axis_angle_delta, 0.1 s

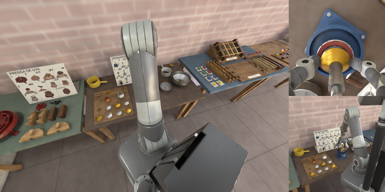R 451 -299 115, 3 1 -100, 99 10 3, 53, tips 0 -42 176, 30 101 174, 0 35 178, -30 98 176. Base. Camera -4 108 792, 45 -39 -80, -65 -76 0

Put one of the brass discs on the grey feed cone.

position: 0.0 0.0 0.0; rotation: -0.47 -0.88 -0.09 0.1; gripper: 5.8; thumb: 0.0 -0.3 0.0; index: 0.0 0.0 0.0; middle: 0.0 0.3 0.0; ring: 0.0 0.0 0.0
base: 0.0 0.0 0.0
